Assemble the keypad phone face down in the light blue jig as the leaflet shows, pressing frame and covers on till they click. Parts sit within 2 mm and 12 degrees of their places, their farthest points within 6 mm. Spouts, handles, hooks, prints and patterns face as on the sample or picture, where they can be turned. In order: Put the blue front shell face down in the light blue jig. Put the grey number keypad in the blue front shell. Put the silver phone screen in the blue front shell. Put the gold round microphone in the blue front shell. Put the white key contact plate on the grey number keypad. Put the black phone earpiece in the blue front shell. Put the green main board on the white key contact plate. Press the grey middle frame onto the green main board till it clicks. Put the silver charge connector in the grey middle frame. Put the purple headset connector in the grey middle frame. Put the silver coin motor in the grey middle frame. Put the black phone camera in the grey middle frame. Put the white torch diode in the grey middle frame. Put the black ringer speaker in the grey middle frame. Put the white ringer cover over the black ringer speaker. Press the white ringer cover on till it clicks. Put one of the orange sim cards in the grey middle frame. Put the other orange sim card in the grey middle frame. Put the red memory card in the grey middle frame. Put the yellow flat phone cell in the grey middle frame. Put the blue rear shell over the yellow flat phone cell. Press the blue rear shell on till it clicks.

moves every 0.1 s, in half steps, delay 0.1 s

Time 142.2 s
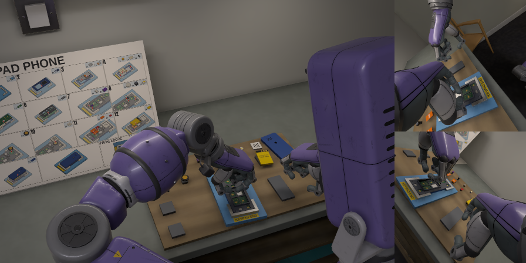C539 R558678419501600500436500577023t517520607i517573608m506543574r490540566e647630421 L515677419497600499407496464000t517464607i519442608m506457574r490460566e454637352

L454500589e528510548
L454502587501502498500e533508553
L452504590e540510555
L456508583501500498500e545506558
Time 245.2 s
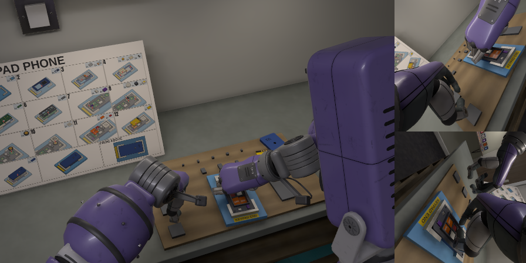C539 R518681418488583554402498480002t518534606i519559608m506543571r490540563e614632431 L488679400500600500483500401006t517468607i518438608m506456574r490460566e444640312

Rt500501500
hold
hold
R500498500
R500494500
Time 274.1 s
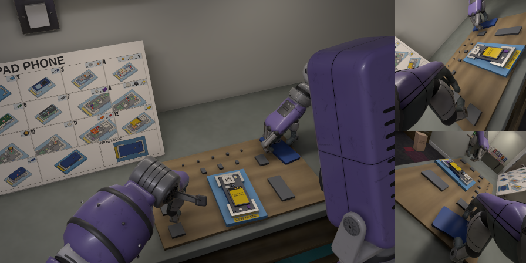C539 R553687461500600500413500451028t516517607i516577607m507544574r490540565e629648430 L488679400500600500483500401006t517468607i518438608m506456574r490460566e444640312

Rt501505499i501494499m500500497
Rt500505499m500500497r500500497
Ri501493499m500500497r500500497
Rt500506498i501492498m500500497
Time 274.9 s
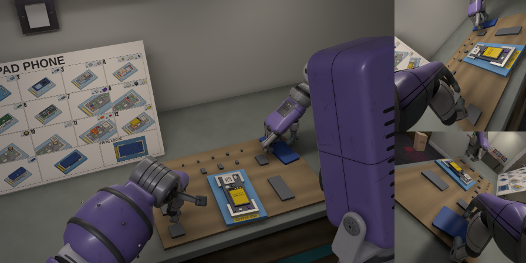C539 R553687461500600500413500451027t517518607i516578608m507544566r490541558e629648430 L488679400500600500483500401006t517468607i518438608m506456574r490460566e444640312

R500478500m500500497r500501498
R498464499
R493458491500502500500
R487458483500504500500m500501499r500501499e503476497
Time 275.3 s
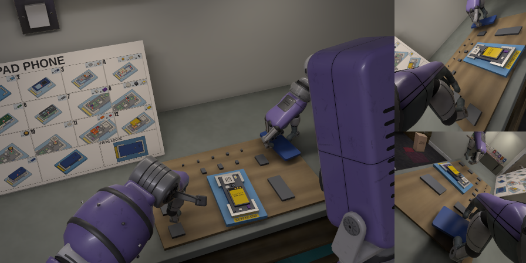C539 R553681460500600500413500451027t517518607i516578608m507544564r490542556e628645430 L488679400500600500483500401006t517468607i518438608m506456574r490460566e444640312

R474466466500506500500e505478496
R463480448500508500500e502488499
R450490433500510500500e500494500
R441494423500512500500e498488499
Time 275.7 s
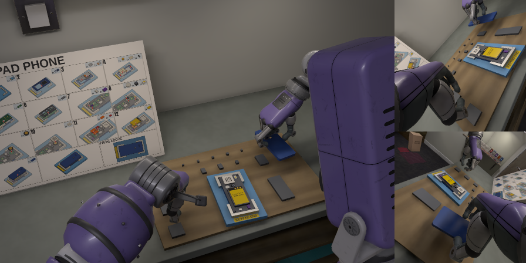C539 R545676450501600500410501456028t517518607i516578608m507545563r490543556e629642430 L488679400500600500483500401006t517468607i518438608m506456574r490460566e444640312

R438498418499514502500e490486501
R437500416499514502500
R437502416498514501500
R436500418500514500500
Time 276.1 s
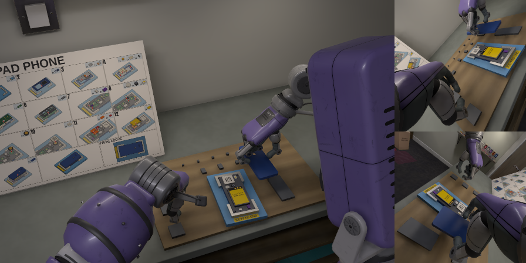C539 R532676432500600500406500466028t517518607i516578608m507545563r490543556e625639431 L488679400500600500483500401006t517468607i518438608m506456574r490460566e445640312

R444506426500512500500
R454508438500510500500e469484502
R470512459499508502500e477484500
R483514476e490498501
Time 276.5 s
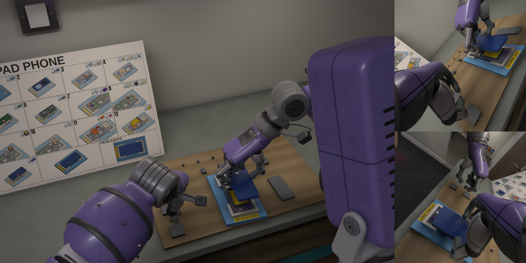C539 R521678419500600500404500473028t517518607i516578608m507545563r490543556e618636431 L487679400500600500483500401006t517468607i518438608m506456574r490460566e444640312

R493514489
R497510497500500500500
hold
R500502500
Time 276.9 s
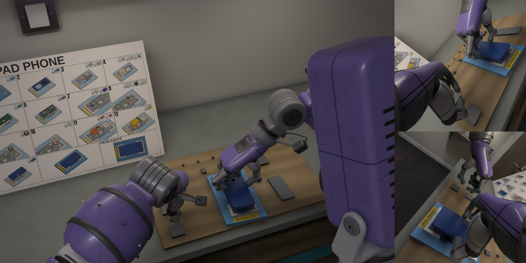C539 R521680418500600500404500473028t517518607i516578608m507545563r490543556e617636431 L488679400500600500483500401006t517468607i518438608m506456574r490460566e445640312

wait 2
R501504502498500499500
R501506502493500498500
R501506502
R502506501
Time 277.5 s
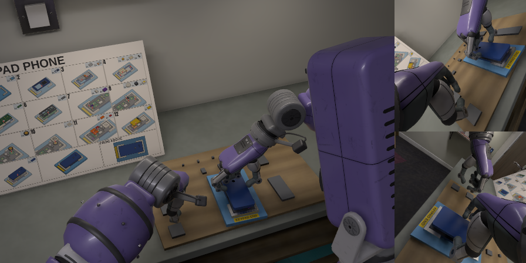C539 R521681418501600497404500473028t517518607i516578608m507545563r490543556e617638432 L488679400500600500483500401006t517468607i518438608m506456574r490460566e444640312

hold
hold
hold
R500502500
R500506500
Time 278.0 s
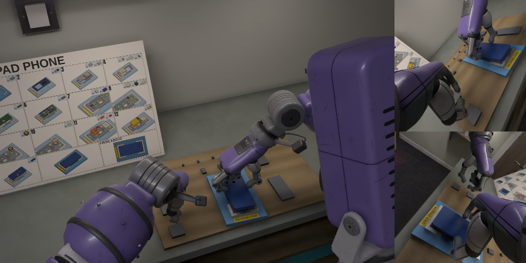C539 R521681418501600497404500473028t517518607i516578608m507545563r490543556e617638432 L488679400500600500483500401006t517468607i518438608m506456574r490460566e444640312

R500508500
R500506500
hold
hold
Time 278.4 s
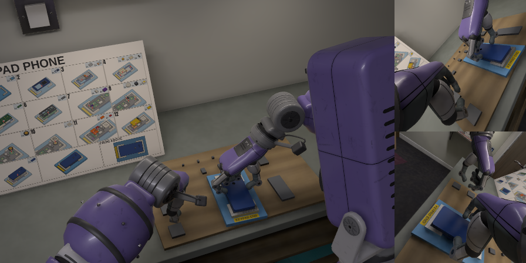C539 R521683418501600497404500473028t517518607i516578608m507545563r490543556e617639432 L488679400500600500483500401006t517468607i518438608m506456574r490460566e444640312

hold
Rt500503499i501496499
Rt499500500i500499500
Rt500499500i500501500
Rt500498500i500502501
hold
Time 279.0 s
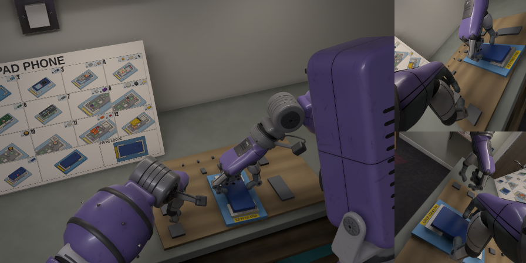C539 R521683418501600497404500473031t517516607i516579609m507545563r490543556e617639432 L488679400500600500483500401006t517468607i518438608m506456574r490460566e444640312

hold
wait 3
R500494500
R500490500t500503500i500497499m500499511r500497510
R498490501504498501500t500508500i500491499
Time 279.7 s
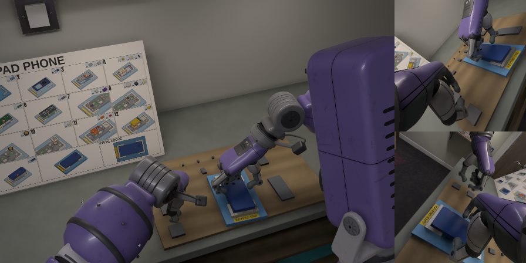C539 R521681418501600497404500473030t517516607i516579609m507544565r490542557e617638432 L488679400500600500483500401006t517468607i518438608m506456574r490460566e444640312

R497494503507498502500t501511499i501488499r500498509
Rt500504500i500495500
Ri501495500
R500502500t500498500
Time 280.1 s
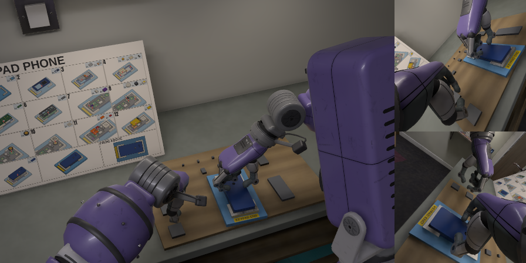C539 R521681418500600500404500473018t517524607i517569608m507544574r490540566e617638432 L488679400500600500483500401006t517468607i518438608m506456574r490460566e444640312

R500504500
R500504500t500503500
R500504500t500502499i500498499
Rt500507498i501493497m500500498r500501498
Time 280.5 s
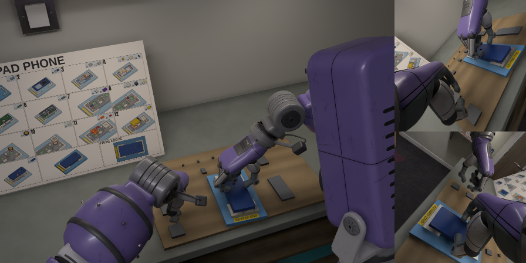C539 R521681418500600500404500473015t517525607i518566608m507544574r490540566e617638432 L488679400500600500483500401006t517468607i518438608m506456574r490460566e444640312

R500504500t500501500i500499500m500500501r500501500
R500508500t500504499i500497499m500500499r500500499
R500512500t500499501i499504502m499500502r500500501
R500514500
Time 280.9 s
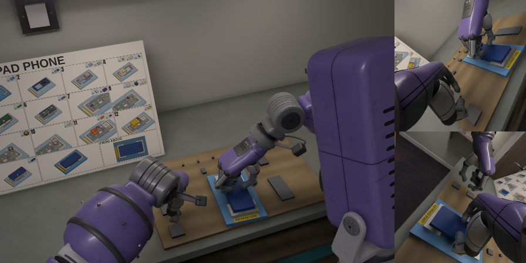C539 R521682418499600500404499473010t517528605i518563606m506544574r490540566e617639432 L488679400500600500483500401006t517468607i518438608m506456574r490460566e444640312

R500520500i499504501m500500501
R500528500i499505502
R500534500t501498502
R500538500t501498503i499505504e496510501
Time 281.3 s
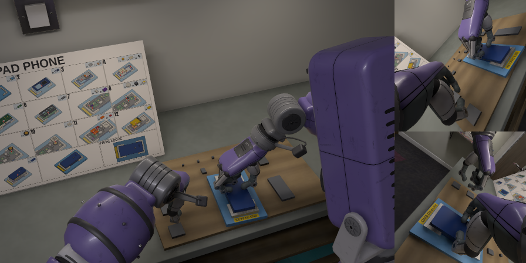C539 R521683418498600501404498473010t517529604i518564605m506544574r490541566e617639432 L488679400500600500483500401006t517468607i518438608m506456574r490460566e445640312

R500540500i499506504e496508501
R500540500499500496500t501497505i498506505
R500538500i498507505
R500526500i498507506
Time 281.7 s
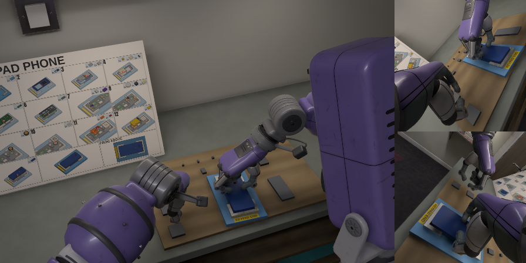C539 R521683418498600501404499473010t517529604i518564605m507544574r490541566e617639432 L488679400500600500483500401006t517468607i518438608m506456574r490460566e445640312

R500514500i498508506
R500504500t502496505i498508506
R500496500t502495505i498509506
R500488500
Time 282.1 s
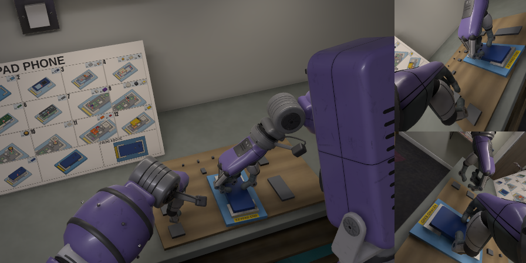C539 R521682418500600500404500473014t518527608i517568609m507544574r490541566e617638432 L488679400500600500483500401006t517468607i518438608m506456574r490460566e444640312

R500484500i499506503
R500488500t499501498i500501500
R500494500t499503496i501495496
Ri501494496
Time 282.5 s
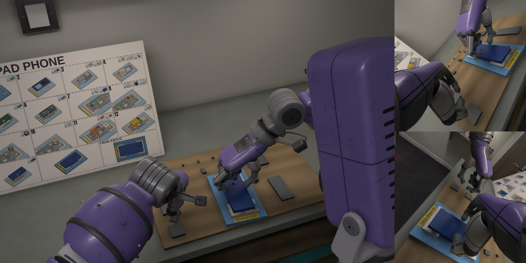C539 R521679418500600500404500473015t518526607i517570610m507544574r490541566e617637432 L488679400500600500483500401006t517468607i518438608m506456574r490460566e444640312

hold
Rt499496500i500502499
R501504496t498490500i499509499
R502506491t498489501i499511500
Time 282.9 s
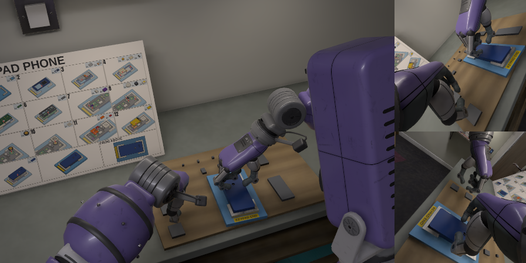C539 R521680418500600500404500473019t517523607i517571608m507544574r490541566e617637432 L488679400500600500483500401006t517468607i518438608m506456574r490460566e444640312

R502506491500502500500
R502504491
hold
R501502498
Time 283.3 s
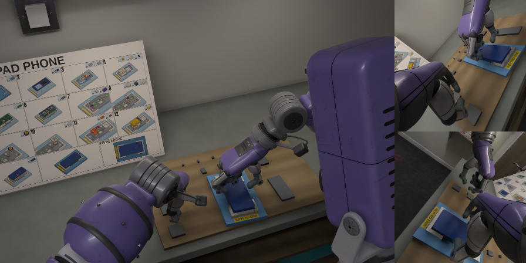C539 R521681416500600500404500474030t516516607i516579608m507544574r490541566e617637431 L488679400500600500483500401006t517468607i518438608m506456574r490460566e444640312

hold
hold
R498504501
R498508501
R500510500
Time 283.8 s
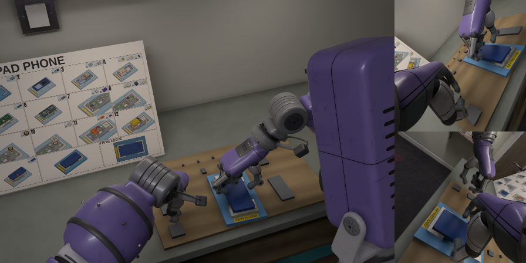C539 R521682416500600500404500474030t516516607i516579608m507544574r490541566e617638432 L488679400500600500483500401006t517468607i518438608m506456574r490460566e444640312

R500508500
R500506500
R500504500
hold
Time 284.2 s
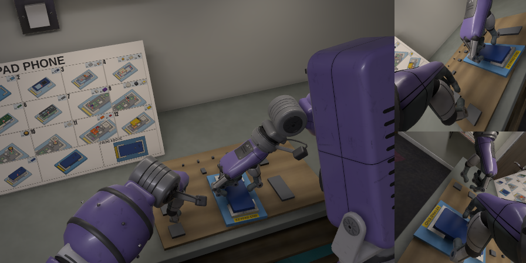C539 R521683416500600500404500474030t516516607i516579608m507544574r490541566e617638432 L488679400500600500483500401006t517468607i518438608m506456574r490460566e444640312

Rt500502499i500497499
Rt501504499i501495499
hold
Rt500502500i500499500
Rt500504499i500496499m500500498r500500499
Rt500505499m500500497r500500497
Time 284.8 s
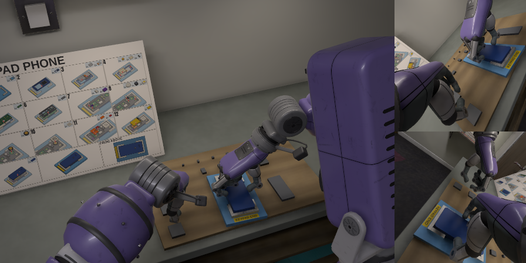C539 R521683416500600500404500474028t516517607i516577608m507544574r490541566e617638432 L488679400500600500483500401006t517468607i518438608m506456574r490460566e444640312

Rm500500497
Ri501495499m500500497r500500497
Rt501506499i501494499m500500497r500500497
Ri501493498m500500497
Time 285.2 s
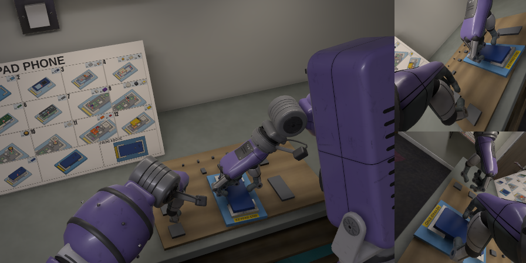C539 R521683416500600500404500474028t516517607i516577608m507544570r490541562e617638432 L488679400500600500483500401006t517468607i518438608m506456574r490460566e444640312

Rt500507498m500500497r500500497
hold
R500500500m500500497r500501497
R500496500
R500494500i501492498m500500497r500501498
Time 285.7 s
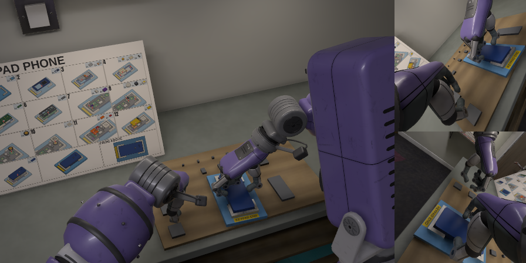C539 R521683416500600500404500474028t516518607i516577608m507544566r490541558e617638432 L488679400500600500483500401006t517468607i518438608m506456574r490460566e444640312

R500494500
Rm500501498r500501498
hold
hold
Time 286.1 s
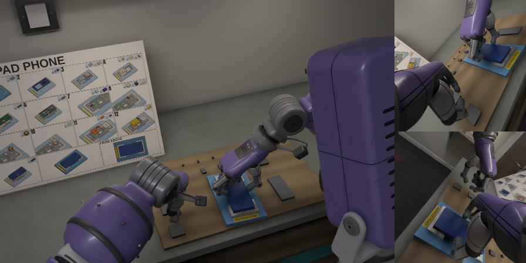C539 R521682416500600500404500474028t516518607i516577608m507545563r490542556e617638432 L488679400500600500483500401006t517468607i518438608m506456574r490460566e444640312

R500502500
R500504500
R499506498
hold
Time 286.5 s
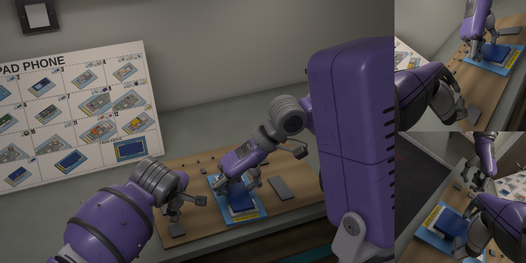C539 R521683416500600500404500474028t516518607i516577608m507545563r490543556e617638432 L488679400500600500483500401006t517468607i518438608m506456574r490460566e444640312

R500502500
R500502500
hold
hold
Rt500503499i500496499
Rt500499500i500499500
Ri500501500
Rt500498500i500502501
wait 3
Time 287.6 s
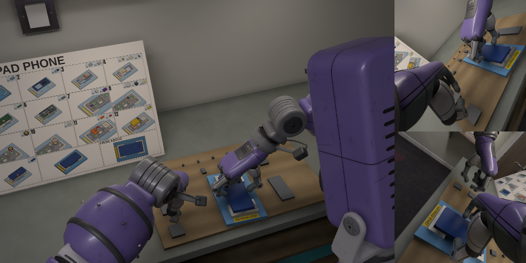C539 R521683416500600500404500474031t516516607i516579608m507545563r490543556e617639432 L488679400500600500483500401006t517468607i518438608m506456574r490460566e444640312

R500492500e499486498
R502484499t499497503i499503504e501484498
R507478502500504500500t499494508i499505508m500499504r500499504
R519476507500512500500m500498507r500498506
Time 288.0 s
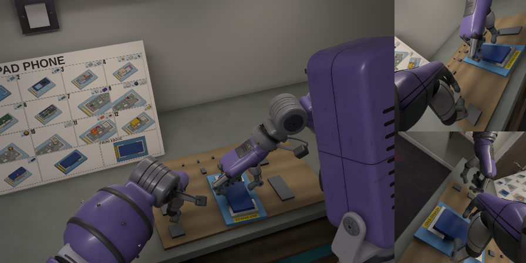C539 R522680417500600500403500476037t515512612i515584615m507544565r490542558e618636431 L487679400500600500483500401006t517468607i518438608m506456574r490460566e444640312

R537476513500524500500m500498508r500498508
R555476518500534500500m500500506
R573478523500544500500m500501504r500500504
R587478528500552500500m500501503e591480469
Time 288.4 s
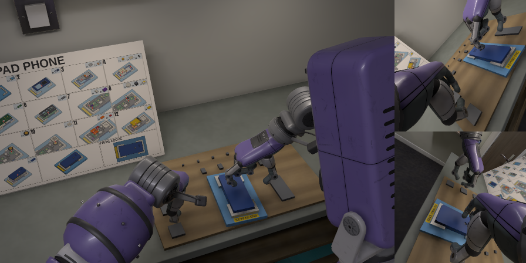C539 R533675420500600500400500498039t515510615i515584617m507543572r490540564e631633428 L487679400500600500483500401006t517468607i518438608m506456574r490460566e445640312

R591478531500554500500r500500502e593482462
R590478531499554498500
R578484526499548498500
R566486521500542500500
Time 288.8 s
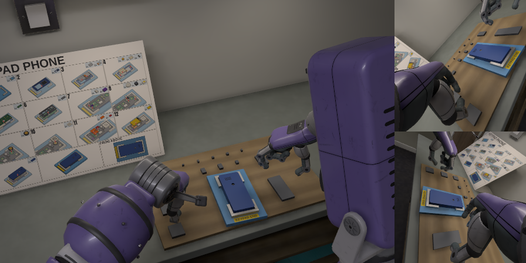C539 R551671426500600500407500536039t515510615i515584617m507544574r490540566e649631420 L488679400500600500483500401006t517468607i518438608m506456574r490460566e445640312

R545488514500528500500
R525494510499516498500
R510498506499508498500
hold
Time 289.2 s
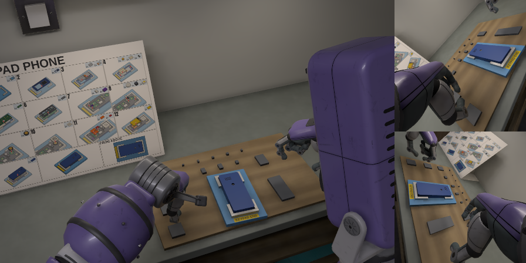C539 R558669429500600500413500550039t515510615i515584617m507544574r490540566e654632417 L487679400500600500483500401006t517468607i518438608m506456574r490460566e445640312

hold
hold
hold
hold
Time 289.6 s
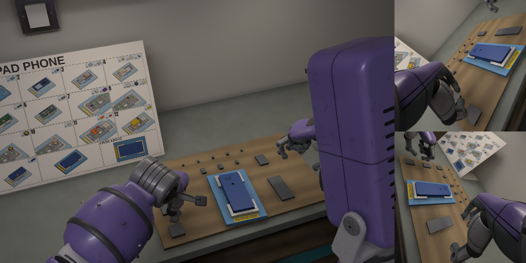C539 R558669429500600500413500550039t515510615i515584617m507544574r490540566e654631417 L488679400500600500483500401006t517468607i518438608m506456574r490460566e444640312

hold
hold
hold
hold
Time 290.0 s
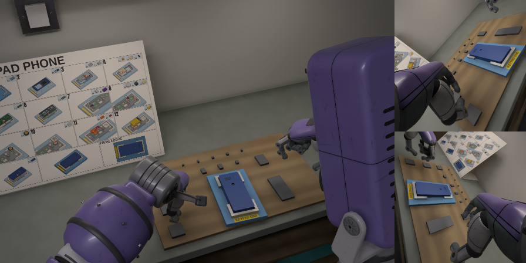C539 R558669429500600500413500550039t515510615i515584617m507544574r490540566e654631417 L488679400500600500483500401006t517468607i518438608m506456574r490460566e444640312

done
